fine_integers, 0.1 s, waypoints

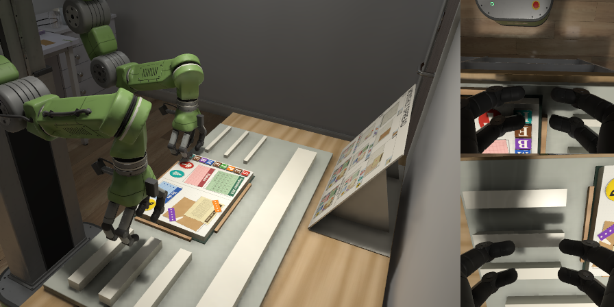R 548 -246 104, 0 0 -100, -1 100 0, 47, tips 18 -31 131, 18 32 131, -18 32 130, -18 -31 131. L 430 145 33, 0 0 -100, -1 100 0, 27, tips 18 22 130, 18 -21 131, -18 -21 129, -18 22 130. Base. Camera 946 -702 657, -35 77 -53, 90 43 5
54811,-24621,10359,160,-31399,-7,4690,1806,-3125,13107,1842,3165,13063,-1842,3153,13040,-1842,-3150,13052,42987,14506,3296,-99,31404,-46,2706,1798,2173,13034,1842,-2133,13071,-1842,-2126,12934,-1842,2210,13047,0,0,0

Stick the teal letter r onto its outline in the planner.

54804,-24612,10393,153,-31438,-80,4804,1774,-3134,13029,1842,3251,13038,-1842,3224,13031,-1842,-3124,13044,42938,14527,3098,-211,31392,52,2683,1799,2166,13034,1842,-2101,13065,-1842,-2166,13044,-1842,2327,13084,-21,7,1
